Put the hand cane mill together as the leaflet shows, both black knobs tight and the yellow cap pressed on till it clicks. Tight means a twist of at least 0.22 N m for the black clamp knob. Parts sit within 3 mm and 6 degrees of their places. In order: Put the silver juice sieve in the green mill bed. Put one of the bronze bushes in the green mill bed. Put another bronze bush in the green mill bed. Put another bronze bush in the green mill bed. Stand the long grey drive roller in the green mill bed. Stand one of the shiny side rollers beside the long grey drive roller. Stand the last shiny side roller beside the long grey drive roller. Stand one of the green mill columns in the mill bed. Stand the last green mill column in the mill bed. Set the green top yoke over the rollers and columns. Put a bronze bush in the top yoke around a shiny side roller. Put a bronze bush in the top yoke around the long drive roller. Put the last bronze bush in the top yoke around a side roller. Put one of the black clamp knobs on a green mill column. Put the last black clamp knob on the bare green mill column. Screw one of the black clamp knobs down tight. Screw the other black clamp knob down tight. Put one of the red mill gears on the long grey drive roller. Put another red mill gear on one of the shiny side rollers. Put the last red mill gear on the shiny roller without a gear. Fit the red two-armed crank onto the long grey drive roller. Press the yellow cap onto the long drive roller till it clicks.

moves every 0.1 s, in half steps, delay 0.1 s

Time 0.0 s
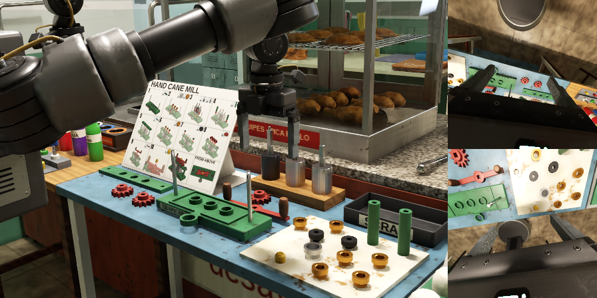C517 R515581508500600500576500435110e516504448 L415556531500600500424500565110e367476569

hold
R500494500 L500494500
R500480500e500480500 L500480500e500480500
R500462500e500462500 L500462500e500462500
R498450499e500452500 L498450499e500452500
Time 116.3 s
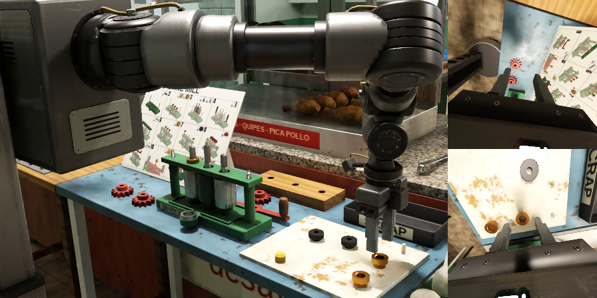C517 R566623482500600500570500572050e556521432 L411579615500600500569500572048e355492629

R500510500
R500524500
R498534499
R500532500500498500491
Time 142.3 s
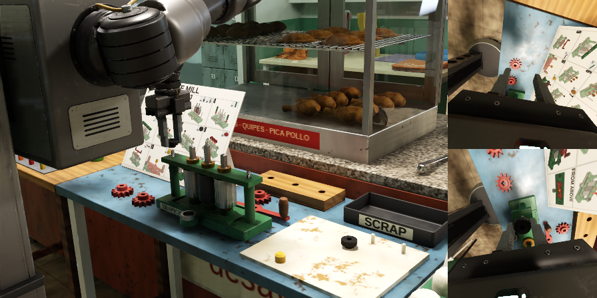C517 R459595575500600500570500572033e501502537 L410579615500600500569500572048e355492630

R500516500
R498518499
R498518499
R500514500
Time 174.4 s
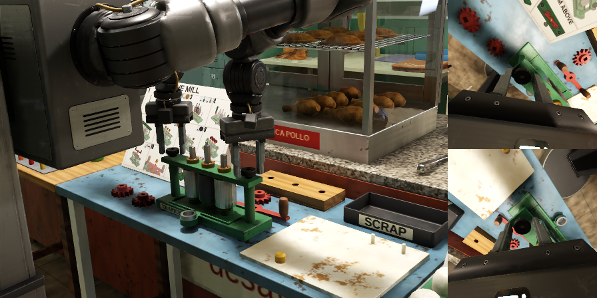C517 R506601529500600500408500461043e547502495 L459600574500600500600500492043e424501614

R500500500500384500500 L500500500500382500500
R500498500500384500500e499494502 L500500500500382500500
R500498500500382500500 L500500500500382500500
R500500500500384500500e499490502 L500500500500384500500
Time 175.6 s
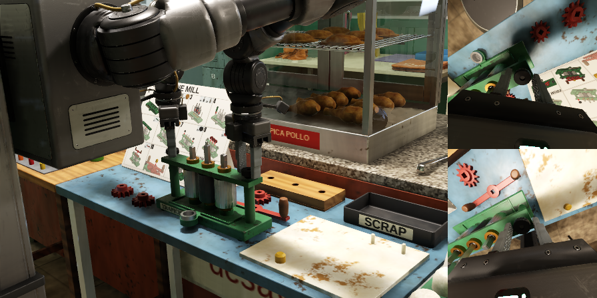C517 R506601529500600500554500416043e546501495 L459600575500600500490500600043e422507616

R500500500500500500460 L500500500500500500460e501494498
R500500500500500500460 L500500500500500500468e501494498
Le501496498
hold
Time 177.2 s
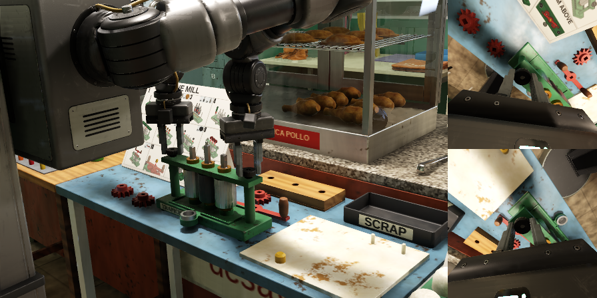C517 R506601529500600500401500484031e547503495 L459601575500600500595500469031e424501614

R501500498500618500500 L498498499500620500500
R501500498500620500500 L498498499500620500500
R501500498500620500500 L498498499500618500500
R501500498500620500500e501502498 L498498499500620500500e505486491
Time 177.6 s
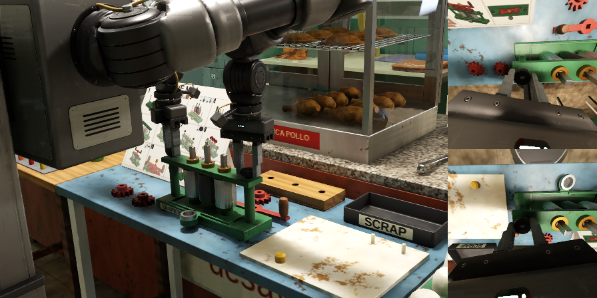C517 R506601529500600500422500562031e547504494 L459601575500600500541500409031e425498613

R501500498500618500500 L498498499500618500500
R501500498500620500500 L498498499500620500500
R501498498500620500500 L497498500500620500500e504482490
R501498498498620499500e499500502 L497498500500622500500
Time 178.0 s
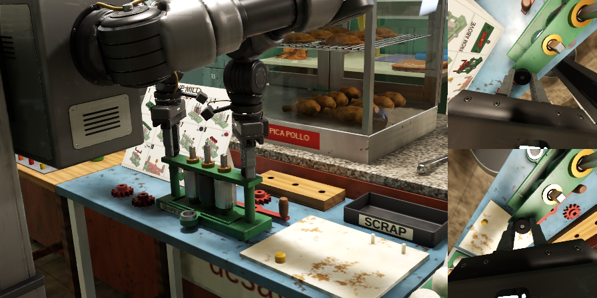C517 R506601529499600500493500600031e547505494 L459601575500600500460500408031e425495611

R501498498498620499500 L497498500502620501500
R501498498498622499500 L499498502502620501500
R501498498500620500500e503502497 L499498502500618500500
R501498498500620500500 L499498502500620500500
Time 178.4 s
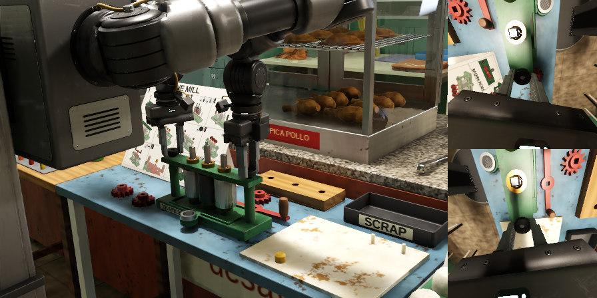C517 R506601529500600500570500572031e548506494 L459601574500600500405500468031e426492609

R501498498500618500500 L499498502500620500500e505482488
R501498498500620500500 L499498502500620500500
R501498498500596500500 L500498500500596500500
R501498498499550502500 L500498500500550500500
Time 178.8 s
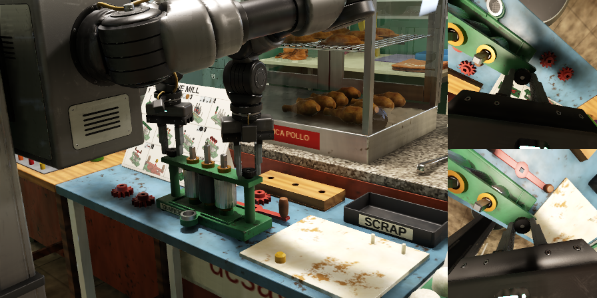C517 R506601529500600501600500498031e548507493 L459601574500600500412500548031e427489607

hold
R501498498500502500500
hold
hold
R501498498500498500514 L500498500500500500514
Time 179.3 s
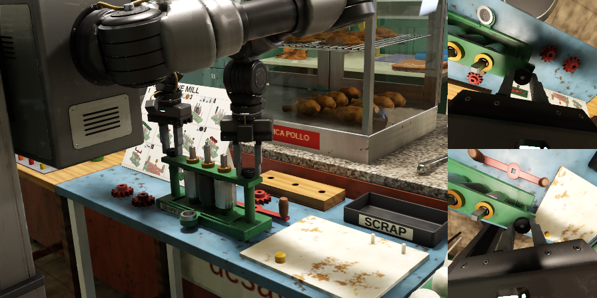C517 R506601529500600500599500484031e548507493 L459601574500600500419500559031e427489607

R501498498500498500512 L500498500500500500511
hold
hold
R499500502500498500500 L500500500500498500500
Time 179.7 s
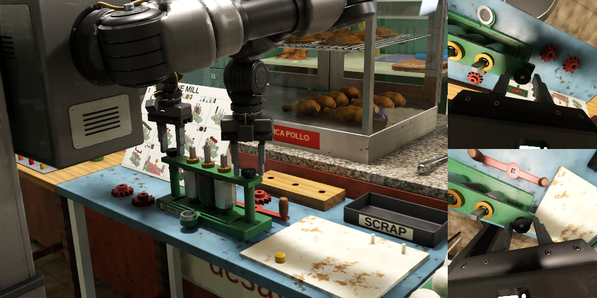C517 R506601529500600500599500485043e548507493 L459601575500600500419500559042e427489607

R499502502500484500500e497492503 L499500502500484500500
R500502500500464500500 L500502500500466500500
R500500500500432500500 L498502499500432500500
R498500499500404500500 L498500499500402500500e499508504
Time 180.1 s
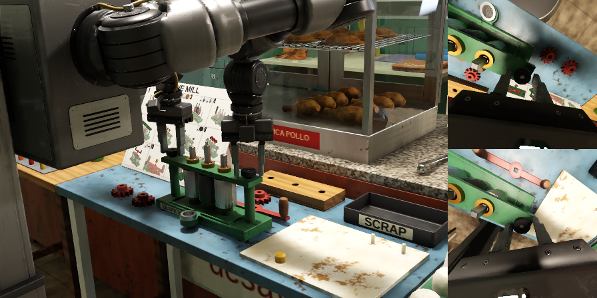C517 R506601529500600500600500496043e548506493 L459601575500600500413500549042e427489607

R498500499500388500500 L500500500500388500500
R500500500500384500500 L500500500500386500500
R500500500500382500500e499494502 L500500500500384500500
R499500502500382500500 L500500500500382500500
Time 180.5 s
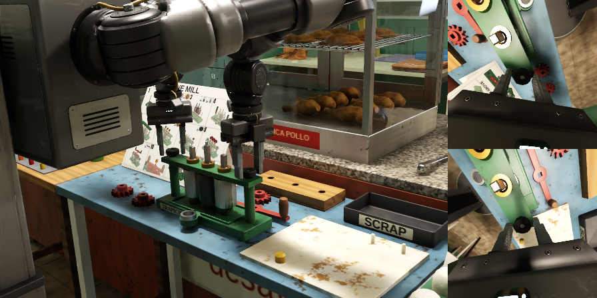C517 R506601529500600500577500564043e548506494 L459601575500600500402500479042e426492609

R500498500501382498500 L500500500502382501500
R500500500500384500500e499492502 L498500499500384500500e499512504
R500500500500386500500 L498500499501384498500
R500500500500384500500 L500498500501384498500
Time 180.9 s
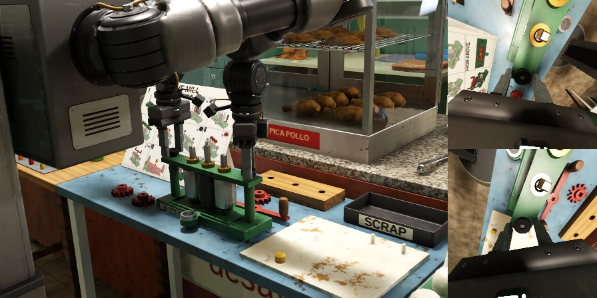C517 R506601529500600500506500600043e547505494 L459601575500600500449500414042e426495611

R500498500502384501500 L500500500500384500500
R500500500502384501500e498492499 L500500500500384500500e499512504
R498500499500384500500 L500500500500384500500
R500500500501382498500 L500500500500382500500
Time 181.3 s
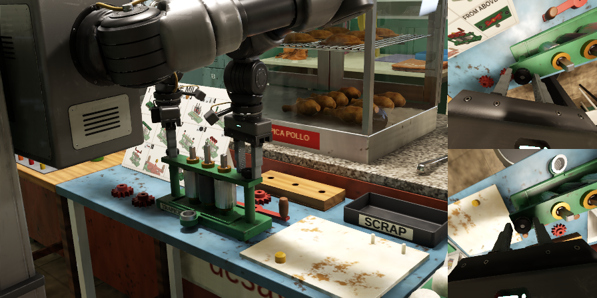C517 R506601529499600500432500573043e547504494 L459601575500600500527500404042e425498612

R498500499500382500500 L498500499500382500500e496514507
R500500500500384500500 L498500499500384500500
R500498500500384500500e497492500 L500500500500384500500e500510503
R500500500500384500500 L500500500500384500500
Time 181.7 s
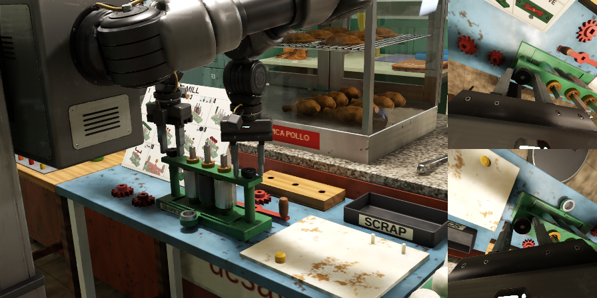C517 R506601529500600500400500500043e547503495 L459601575500600500589500454042e424500614

R500500500500382500500 L500500500500382500500
R500500500500382500500e496492502 L500500500500382500500e499512504
R500498500500382500500 L500500500500382500500
R500498500500384500500 L500500500500384500500
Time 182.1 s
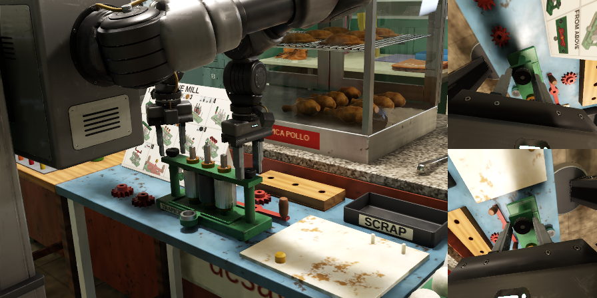C517 R506601529500600500432500427043e546502495 L459601575500600500594500533042e423503615

R498500499500382500500 L498500499500382500500e499512504
R500500500500382500500 L500500500500382500500
R500500500500382500500 L500500500500382500500
R500500500500390500500e497492500 L500500500500390500500e497510503
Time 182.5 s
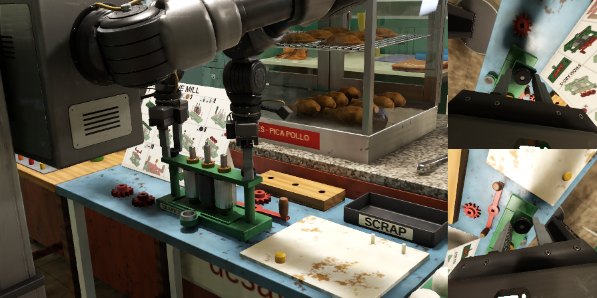C517 R506601529500600500506500400043e546501495 L459601575500600500540500592042e423505616

R500500500500428500500 L500500500500428500500
R500500500500470500500 L498498499500470500500
hold
R498500499500500500460 L500500500500500500460
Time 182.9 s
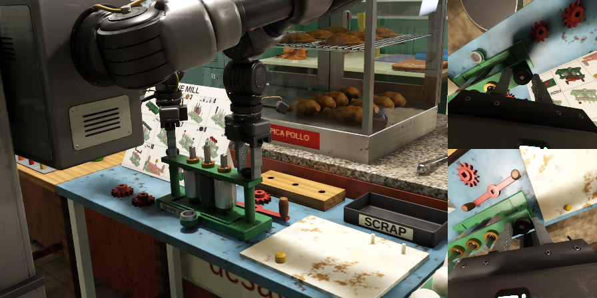C517 R506601529500600500555500417043e546500495 L459601575500600500489500599042e423507616

R498500499500502500460 L500500500500502500460
R500500500500500500460 L500500500500502500460
L500500500500500500462
L500500500
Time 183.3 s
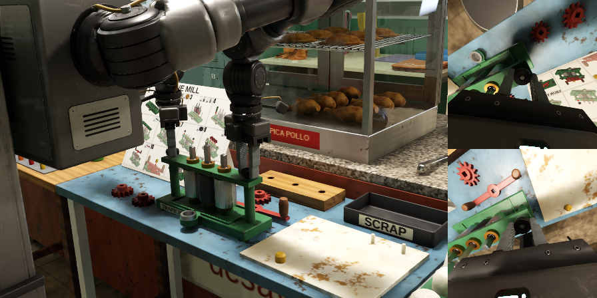C517 R506601529500600500556500417031e546500495 L459601575500600500489500599032e423507616

hold
R501500498500508500500 L500500500500508500500
R501500498500546500500 L500500500500546500500
R501500498499588502500 L500500500500588500500
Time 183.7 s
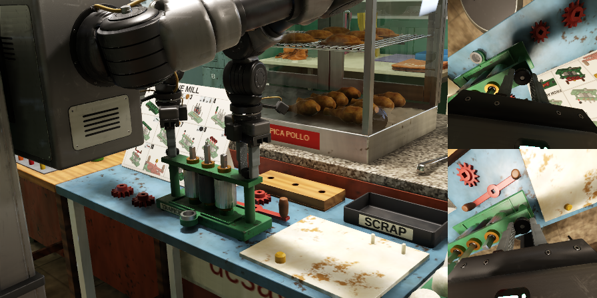C517 R506601529500600500552500415031e546500495 L459601575500600500494500600032e423507616

R501500498499614502500e501502498 L500500500500612500500e502486494
R501500498500620500500 L500500500500618500500
R501500498498620499500 L500500500500620500500
R501498498498618499500 L500500500500620500500e504484493
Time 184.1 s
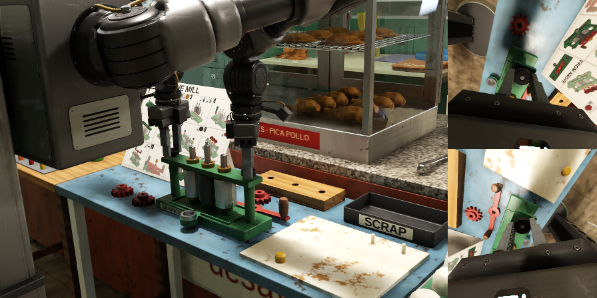C517 R506601529500600500477500403031e546501495 L459601575500600500565500576032e423505615

R501498498500616500500 L500500500500616500500
R501498498500618500500e501502498 L498500499500616500500
R501498498500618500500 L498500499500618500500
R501498498500618500500 L498500499500618500500
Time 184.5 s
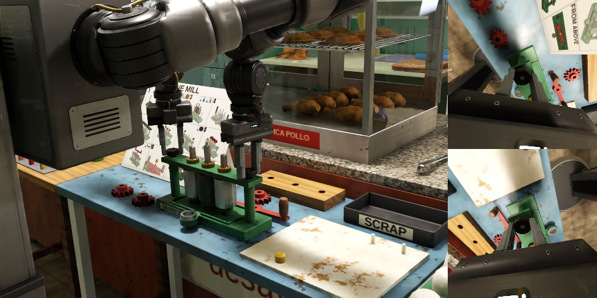C517 R506601529500600500413500450031e547502495 L459601575500600500600500504032e423502614

R501498498500618500500e501502498 L498500499500618500500
R501498498500618500500 L498498499500618500500
R501498498500616500500 L498498499500618500500e505484491
R501498498500620500500 L498498499500620500500
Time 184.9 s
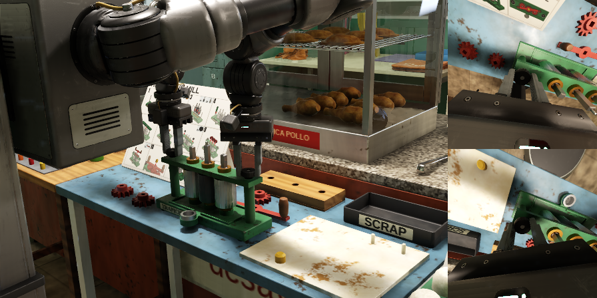C517 R506601529500600500405500530031e547503495 L459601575500600500571500430032e424500614

R501498498499618502500 L498498499500616500500
R501498498499618502500e501500498 L498498499500616500500e504482490
R501498498500616500500 L497498500500616500500
R501498498498618499500 L497498500500618500500
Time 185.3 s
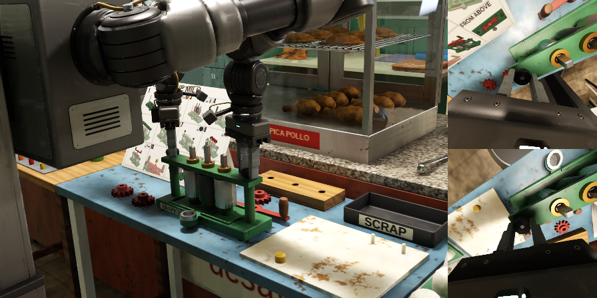C517 R506601529499600500457499590031e547505494 L459601575500600500497500400032e425497612

R501498498498618499500 L497498500500618500500
R501498498498612499500e500500500 L497498500500614500500e505482488
R501498498498588499500 L497498500500588500500
R501498498498558499500 L499498502500558500500
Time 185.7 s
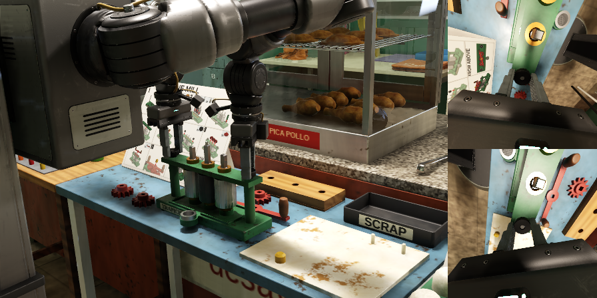C517 R506601529500600501534500594031e548506494 L459601574500600499427500432032e426494610

R501498498498542499500 L499498502500542500500
R501498498500536500500 L499498502500538500500
R501498498500538500500 L499498502503536500500
R501498498499536502500 L499498502503536500500
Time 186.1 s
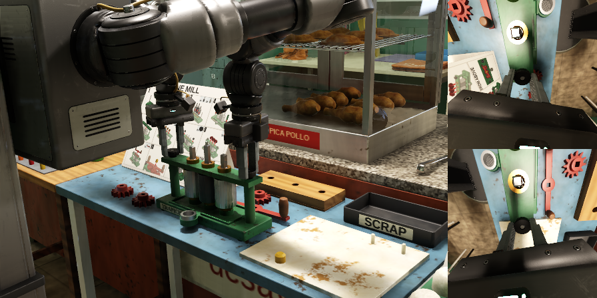C517 R506601529500600501561500580031e548506494 L459601574500600499409500458032e426493610

R501498498499536502500 L499498502500536500500
R501498498500538500500 L499498502500538500500
R501498498498538499500e497494503 L499498502500538500500
R501498498500536500500 L499498502500536500500
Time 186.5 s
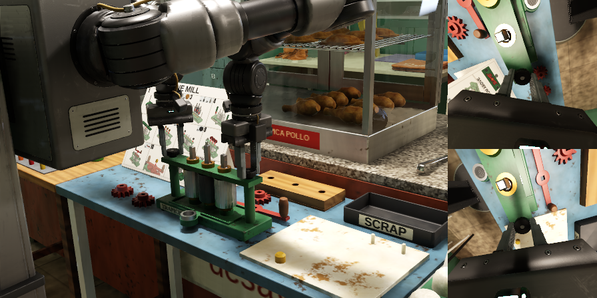C517 R506601529500600501579500561031e548507494 L459601574500600500402500482032e426492609

R501498498500528500500 L499498502500528500500
R501498498500520500500 L499498502500520500500
R501498498499516502500 L499498502501514498500
R501498498499514502500 L499498502503514500500
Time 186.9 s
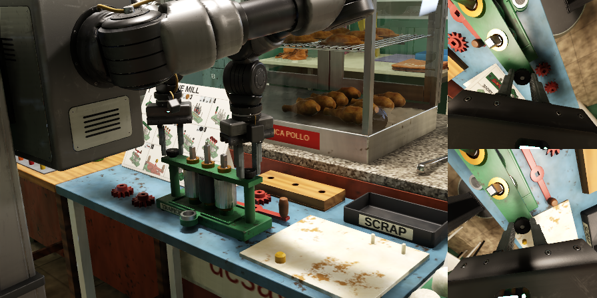C517 R506601529500600501588500548031e548506494 L459601574500600499400500499032e426492609

R500500500500498500500 L500500500500500500500
hold
hold
hold
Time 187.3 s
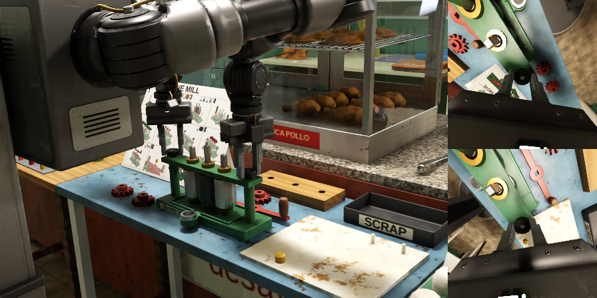C517 R506601529500600500589500547031e548507493 L459601575500600500400500500032e426492609

hold
L498500499500512500500
L498500499500526500500
L498500499500538500500
L500500500500540500500
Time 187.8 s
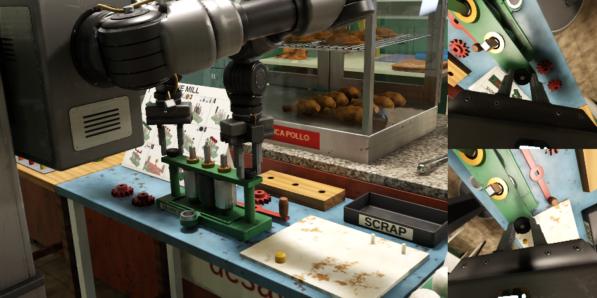C517 R506601529500600500588500547031e548507493 L459601574500600500401500511033e426492609

L500500500500530500500
L500500500500520500500
L500500500500516500500
L500500500500514500500
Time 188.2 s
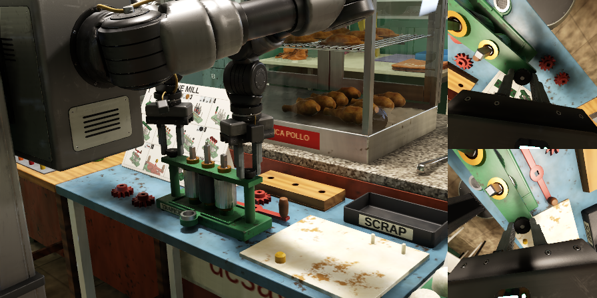C517 R506601529500600500588500547031e548507494 L459601574500600500404500529033e427491608

L500500500500514500500
L500500500500514500500
L500500500500524500500
L500500500500532500500
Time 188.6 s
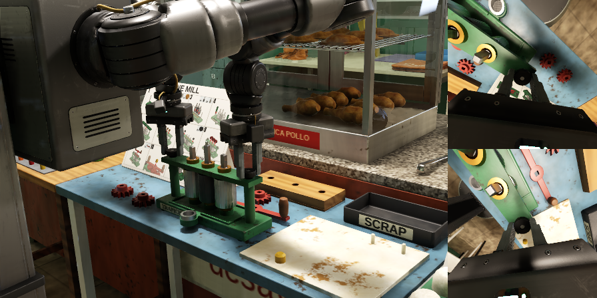C517 R506601529500600500588500547031e548507494 L459601574500600500407500538033e427491608

L500500500500538500500e502490494
L502500501500536500500
L502498501500522500500
hold
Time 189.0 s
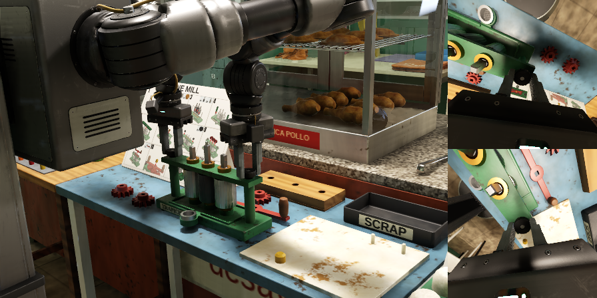C517 R506601529500600500588500547031e548507494 L459601574500600500419500559031e427490607

hold
L500498500500502500515
L500498500498502499512
hold
hold
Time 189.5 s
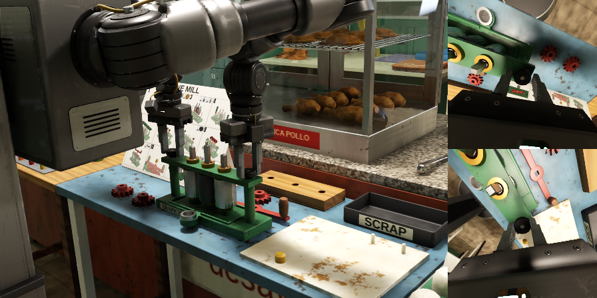C517 R506601529500600500588500547031e548507494 L459601574500600499420500560046e427490607

L500502500500498500500
L500500500502484501500
L500500500502466501500
L500500500500438500500
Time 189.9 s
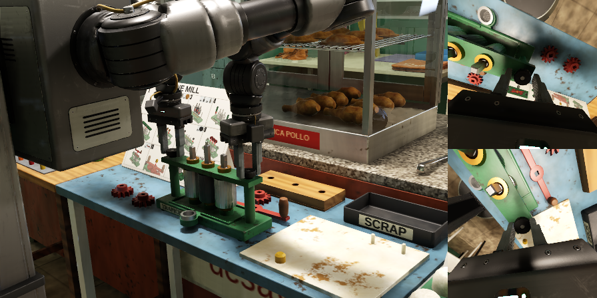C517 R506601529500600500588500547031e548507494 L459601574500600499418500557043e427490607

L500500500500420500500
L499500502500440500500
hold
hold
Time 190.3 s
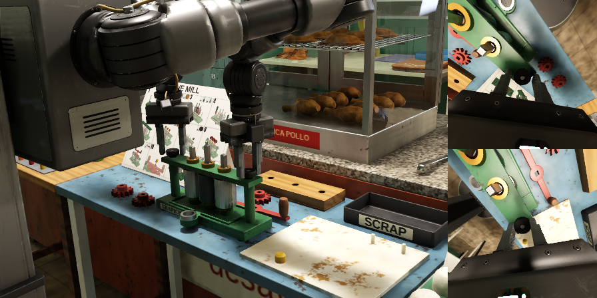C517 R506601529500600500588500547031e548507494 L459601574500600499401500517043e426492609

L500500500500500500460
L500500500500500500460
L500500500500500500460
L500500500500502500462
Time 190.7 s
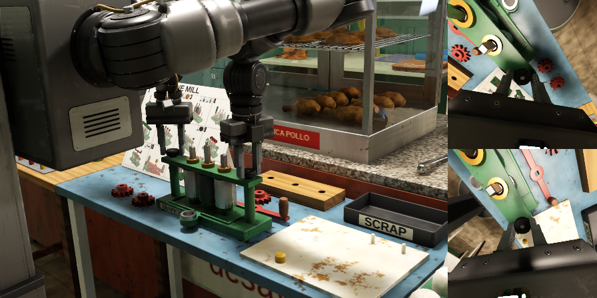C517 R506601529500600500588500547031e548507494 L459601574500600499401500514033e426492609

hold
hold
L500500500500504500500
L500500500500522500500e502492494
L500500500500544500500
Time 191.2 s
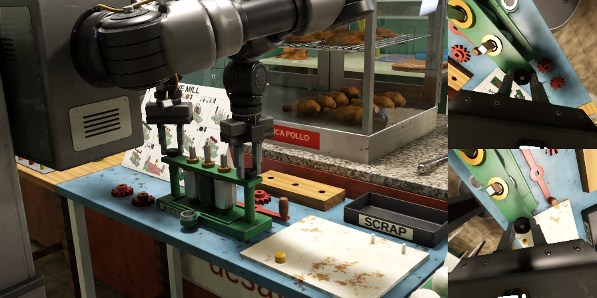C517 R506601529500600500588500547031e548507494 L459601574500600499401500516033e426492609

L500500500500558500500
L500500500500560500500
L500500500500558500500
L500500500500554500500
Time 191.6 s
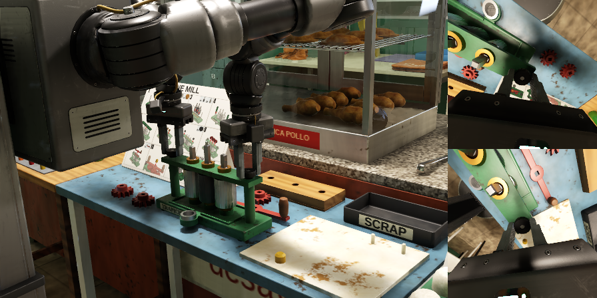C517 R506601529500600500588500547031e548507494 L459601574500600500414500552032e427490608

L502500501500536500500
L502500501
hold
hold
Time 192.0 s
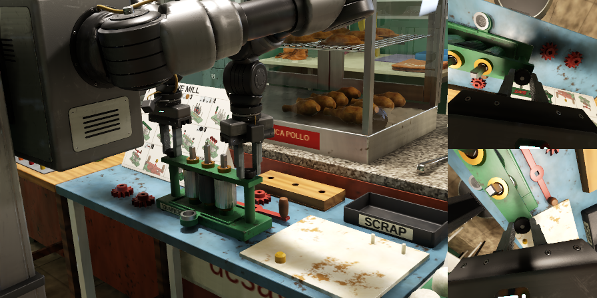C517 R506601529500600500588500547031e548507494 L459601574500600500426500567031e427490607

L502500501498502499515
L502500501498502499512
hold
hold
L498500499500476500500
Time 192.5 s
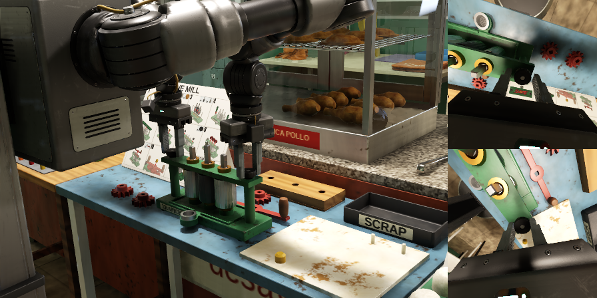C517 R506601529500600500588500547031e548507494 L459601574500600499427501568043e427490608

L498500499502432501500e502502501
R500500500500502500514 L500500500502396501500
R500500500500502500512 L500500500500382500500
R500492500 L499500502500380500500e494512510
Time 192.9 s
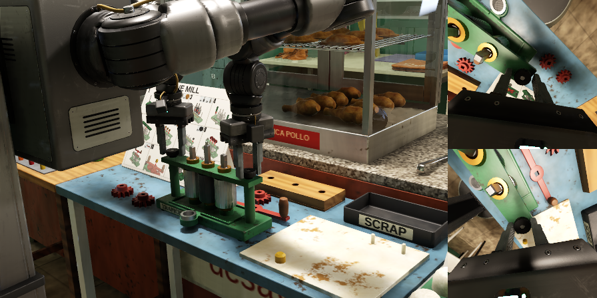C517 R506601529500600500588500547042e548507494 L459601574500600500403500524043e427491608

R499478502 L497500500500380500500
R501464508500500500505 L500500500500380500500
R503458524500498500500 L498500499500380500500
R509466550 L500492500500404500500e495504506
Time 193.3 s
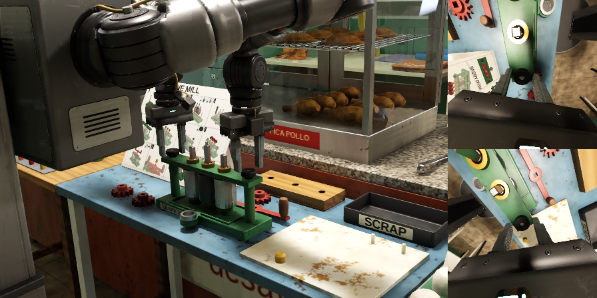C517 R506596530500600501588500547048e548504493 L459601574500600499417500444043e426494610

R511486576500498500500 L500480500500450500500e495482496
R515510590500498500500 L495472506500474500505e487474499
R515536593500496500500 L484474512500468500500
R514556587 L477478517500448500500
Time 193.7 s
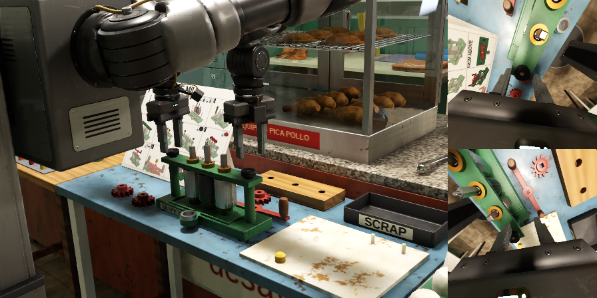C517 R508595545499600500588500548048e544502500 L458597575500600499444500417048e424492611

R513570583501498498500 L476482519500434500500
R512576577501498498500e461548559 L477484517500426500500
R513580573501496498500e458554557 L478484516500422500500
R513576567501496498500e461554551 L478484516502422501500
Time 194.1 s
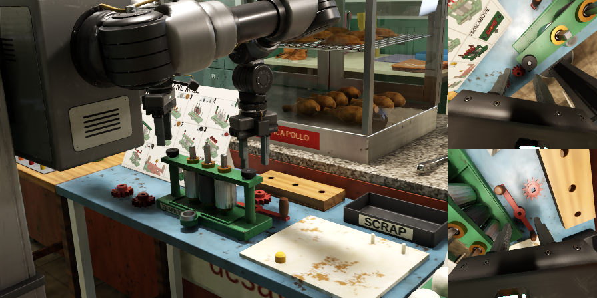C517 R511609562500600500587501550048e537511512 L454594579501600500487500401048e418490615

R511570560 L478484516500422503500
R509556550501498498500 L478482516500422500500
R505544539 L478484516500422500500e471488512
R503528527 L478484516500422500500e472486510
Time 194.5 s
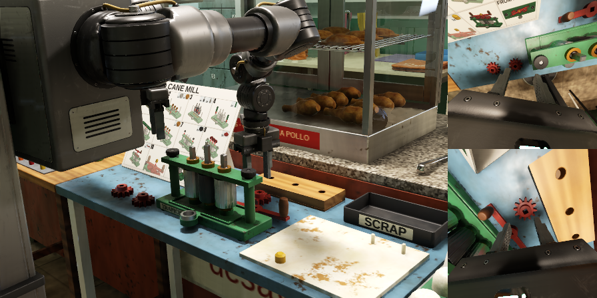C517 R513622573500600500586500552048e528521521 L449590582501600500541500409048e412489617

R501512511 L478484516500422500500
L478484516500424500500
L480484514500424500500
L478484516499422502500
